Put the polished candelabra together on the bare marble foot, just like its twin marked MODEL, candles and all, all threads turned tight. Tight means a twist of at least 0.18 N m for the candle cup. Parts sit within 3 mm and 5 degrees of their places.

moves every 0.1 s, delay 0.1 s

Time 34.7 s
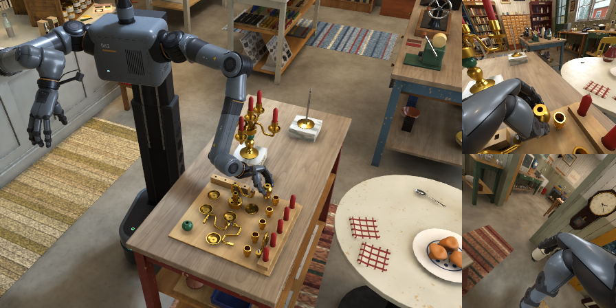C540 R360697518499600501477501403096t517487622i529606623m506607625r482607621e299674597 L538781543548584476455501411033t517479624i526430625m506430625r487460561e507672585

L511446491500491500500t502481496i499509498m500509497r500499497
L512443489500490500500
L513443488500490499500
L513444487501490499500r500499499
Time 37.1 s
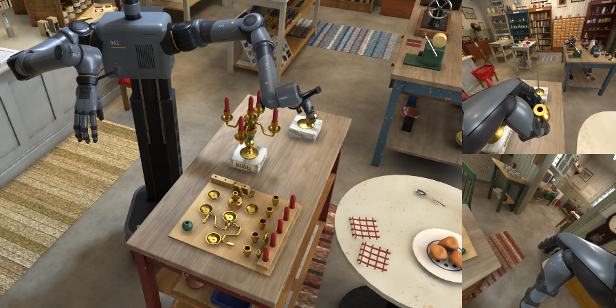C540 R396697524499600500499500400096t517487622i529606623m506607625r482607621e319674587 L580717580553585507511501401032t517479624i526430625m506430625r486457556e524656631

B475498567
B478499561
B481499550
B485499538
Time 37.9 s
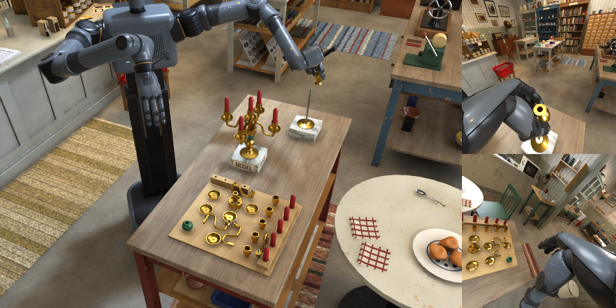C540 R438696545499600500528500404096t517487622i529606623m506607625r482607621e346674582 L597717652548585521539500408032t517479624i526430625m506430625r486457556e529656684

hold
hold
hold
hold
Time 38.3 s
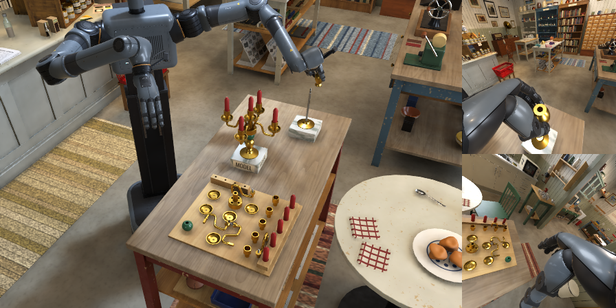C540 R437697543499600500528501404096t517487622i529606623m506607625r482607621e345674582 L597717649549585521539501408032t517479624i526430625m506430625r486457556e529656682

hold
hold
L497502504500498500500
L494505511500496500500
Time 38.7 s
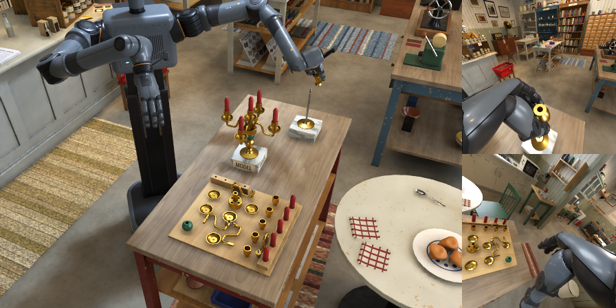C540 R437697544499600500528500404096t517487622i529606623m506607625r482607621e345674582 L597717650549585521539501408032t517479624i526430625m506430625r486457556e529656683

L492508518499493500500
L490511521498491500500
L491512520498491500500
L492512515499492500500
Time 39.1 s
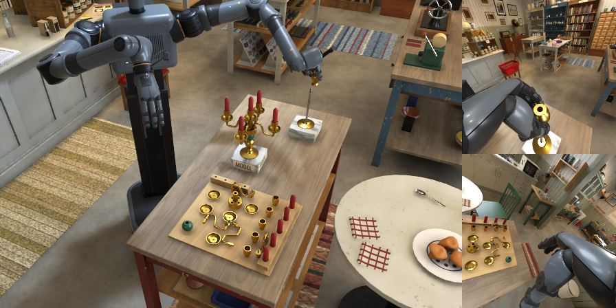C540 R437697544499600500528500404096t517487622i529606623m506607625r482607621e345674582 L594721657547585525548499412032t517479624i526430625m506430625r486457556e530656687

L495510509500494500500
R499500499 L497507503
L498503501
hold
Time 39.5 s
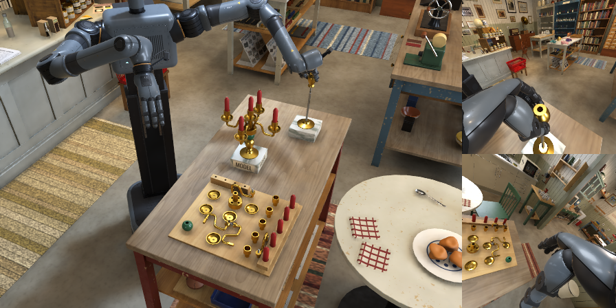C540 R437697544499600500528500404096t517487622i529606623m506607625r482607621e345674582 L592725661545585528555499417032t517479624i526430625m506430625r486457556e530657689

hold
hold
L500499500
R500500500 Lt504482496
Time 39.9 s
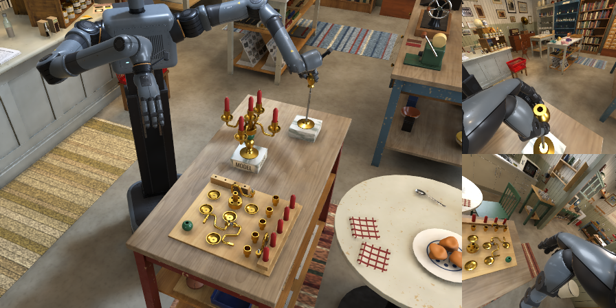C540 R437697544499600500528500404096t517487622i529606623m506607625r482607621e345674582 L592725661544585528555499416032t517479624i526430625m506430625r486457556e530657689

hold
L499499501
L499500501
L500501499499500501500
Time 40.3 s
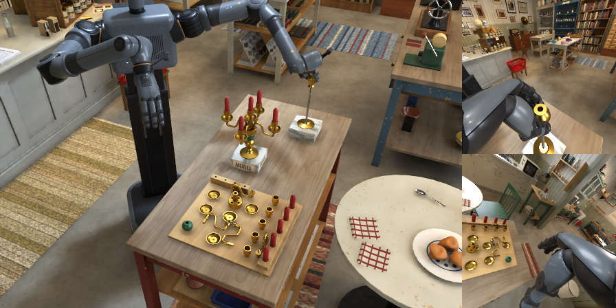C540 R437697544499600500528500404096t517487622i529606623m506607625r482607621e345674582 L592726662544585528555499416032t519479624i526430625m506430625r486457556e530657689

L500504499t501481495
L500506499
L500508500
L499507500
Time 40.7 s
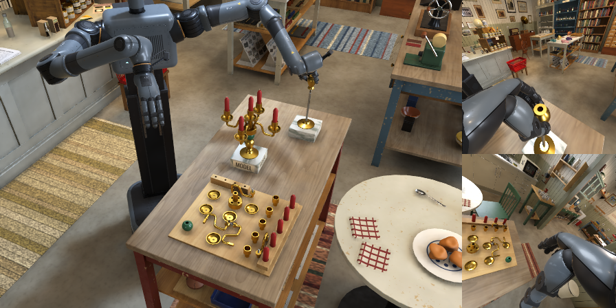C540 R437697544499600500528500404096t517487622i529606623m506607625r482607621e345674582 L592728661544586527555499416032t518479624i526430625m506430625r486457556e530657688

L499507500
L499507500
L499507500
L499507500
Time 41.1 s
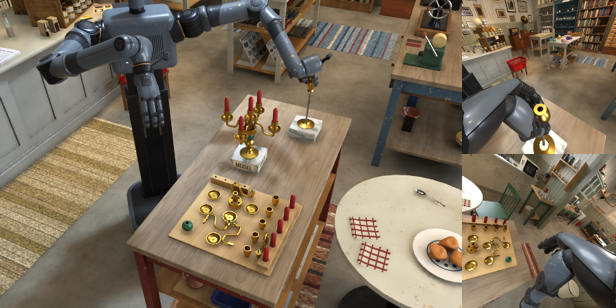C540 R437697544499600500528500404096t517487622i529606623m506607625r482607621e345674582 L592732661544586527555499416032t518479623i526430625m506430625r486457556e530658687

L500507500
L500507500
L499507500
L499507501
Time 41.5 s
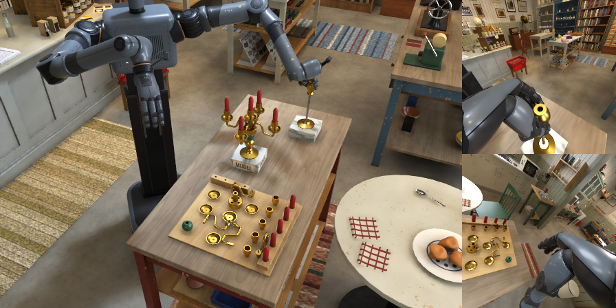C540 R437697544499600500528500404096t517487622i529606623m506607625r482607621e345674582 L592735661544586527555499416032t518479623i526430625m506430625r486457556e530659685

L499509501t501482496
L499512500
L500516500
L500520500
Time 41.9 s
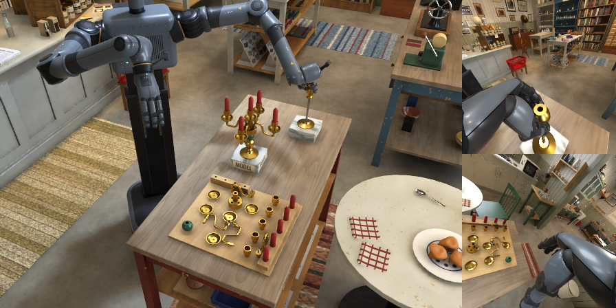C540 R437697544499600500528500404096t517487622i529606623m506607625r482607621e345674582 L592740661544586527555499416032t518479623i526430625m506430625r486457556e531661684

L499523500e501506487
L499526500
L499527500
L499528500
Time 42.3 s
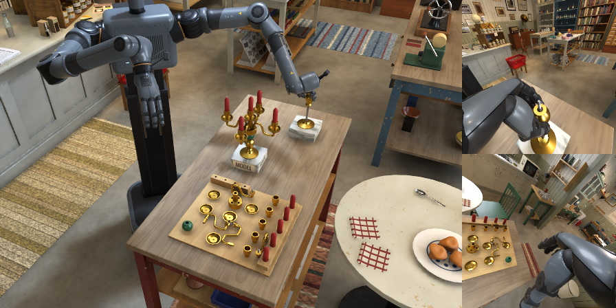C540 R437697544499600500528500404096t517487622i529606623m506607625r482607621e345674582 L592751661544586528555499416032t517479624i526431625m506430625r486457556e531664679

L500528500
L500529500
L499528500
L499525500
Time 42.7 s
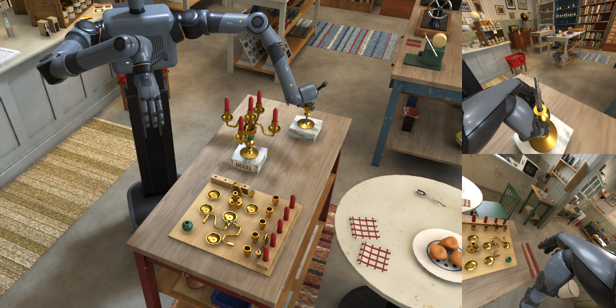C540 R437697544499600500528500404096t517487622i529606623m506607625r482607621e345674582 L592765661544586528555499417032t517479624i526431625m506430625r486457556e531672673

L499519500
L499512500
L500505500
hold
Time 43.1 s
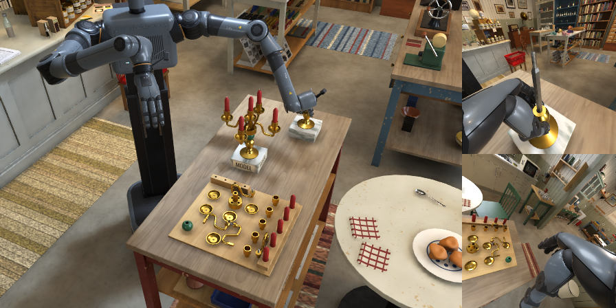C540 R437697544499600500528500404096t517487622i529606623m506607625r482607621e345674582 L593772661544585528555499417030t518478623i525432625m506430625r486457556e530678669

R499500500 L498501498
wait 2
L498500499t499491498i500503499m500505498
R499500500 L499499500t499500500i500501500m500501500
Lt500501500i500499500m500499500
Lt500502500i500498500m500498500
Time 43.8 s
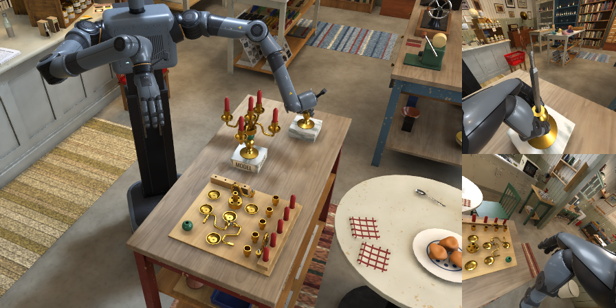C540 R437697544499600500528500404096t517487622i529606623m506607625r482607621e345674582 L593772661544586527555498416031t519479624i525432625m506429625r486457556e530678669

Lt500502500i500498500m500498500
L499497499t500502500i500497500m500497500
L496491499t499508500i501489500m500492500r500502504
L493485497t499512500i502482500m500487500r500503506
L488477493500499500500i501486500r500503507e501481507
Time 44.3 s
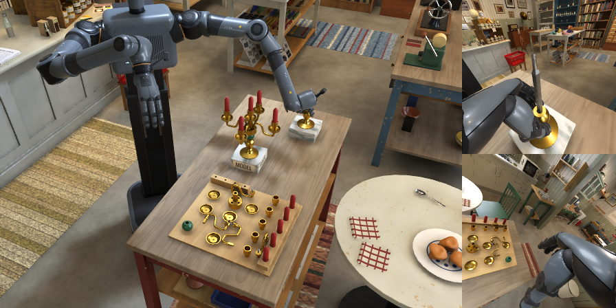C540 R437697544499600500528500404096t517487622i529606623m506607625r482607621e345674582 L592770661544586527555498416040t519482624i526427625m506425625r486457557e531676670

L484469489499498501500t499506500r500501506e500475508
R500500500 L479462483498494503500i500499500r500500504e499476510
L475458478496489506500
L473456474494484508500r500500502
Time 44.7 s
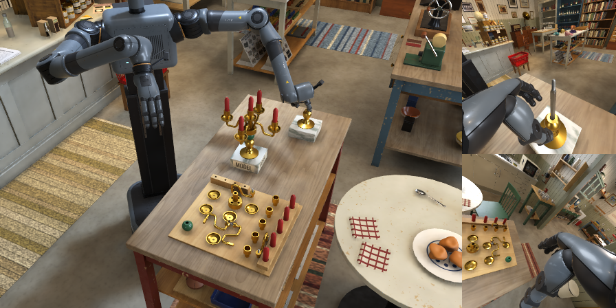C540 R437697544499600500528500404096t517487622i529606623m506607625r482607621e345674582 L585758656541587527558498419062t517492624i527414625m506415625r487460565e531667674

L473456472493481509500r500500501
L472456471492481509500
L472457471491481508500
L471457471490480507500
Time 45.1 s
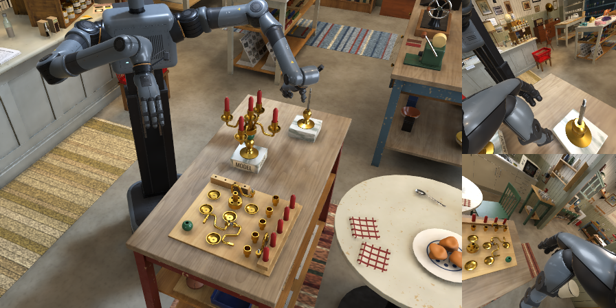C540 R437697544499600500528500404096t517487622i529606623m506607625r482607621e345674582 L572739644523594525577498436062t517493624i527414625m506414625r487460567e530660677

L471457471490480507500
L471458472489481507500
L472459472489481506500e496487511
L473462474490482504500
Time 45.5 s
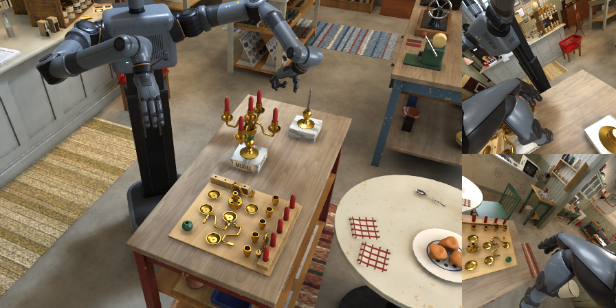C540 R437697544499600500528500404096t517487622i529606623m506607625r482607621e345674582 L558720632508599515592499460062t517493624i527414625m506414625r487460567e529655682

L475465476491484503500
L479471479493488503500
L482475482495492502500
L485480485496495501500
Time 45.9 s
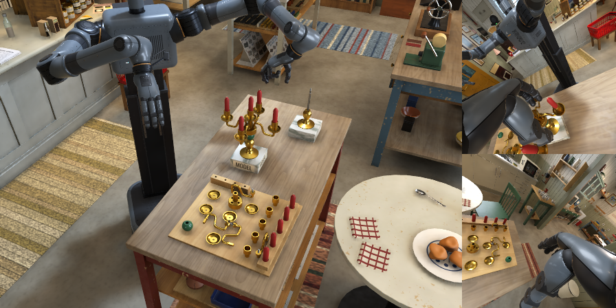C540 R437697544499600500528500404096t517487622i529606623m506607625r482607621e345674582 L547705621501600503598499482062t517493624i527414625m506414625r487460567e528651687

L489485489
R499500500 L494492494
R500500500
L500500501
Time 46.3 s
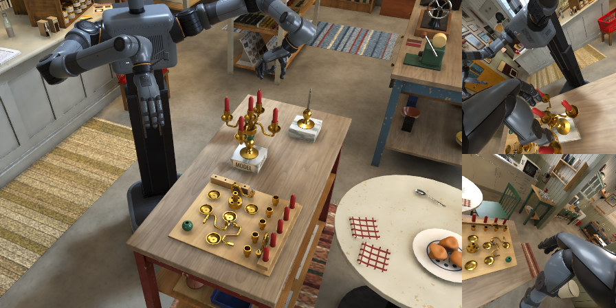C540 R437697544499600500528500404096t517487622i529606623m506607625r482607621e345674582 L542699616501600500599499486062t517493624i527414625m506414625r487460567e528650687

hold
B500500499
L500500500 B502500493
B507500481
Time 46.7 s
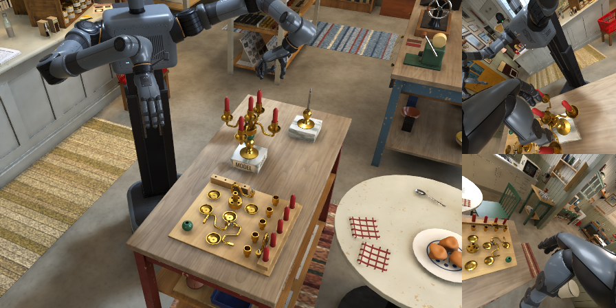C540 R437697544499600500528500404096t517487622i529606623m506607625r482607621e345674582 L542699617500600500599500486062t517493624i527414625m506414625r487460567e528650687

R498500499 L499500498 B512500466
B516499453
R497502495 L498501494 B519499442
L497500496 B522499436
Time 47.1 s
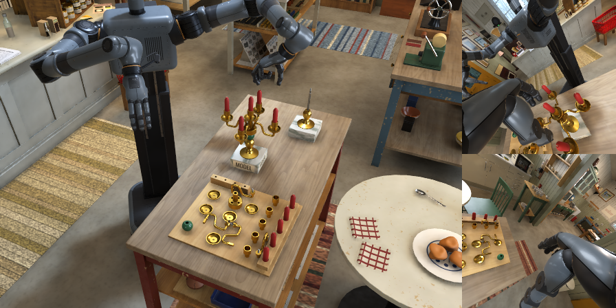C540 R425696537499600500519500402096t517487622i529606623m506607625r482607621e337674583 L537699600500600499597500477062t517493624i527414625m506414625r487460567e528650671

L498499499 B524498430
R499499501 B526498426
B526498425
B526498428
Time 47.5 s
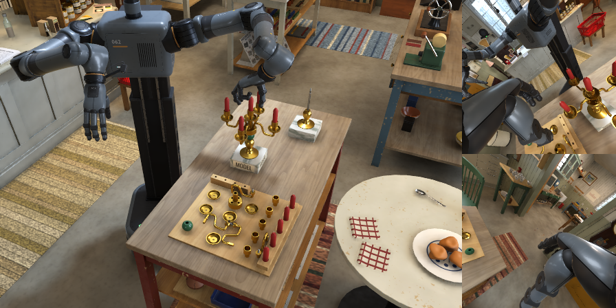C540 R394697525499600500498500400096t517487622i529606623m506607625r482607621e317674589 L516699563500600499590500457062t517493624i527414625m506414625r487460567e523650634

B524498431
B522498438
B519499448
B515499459
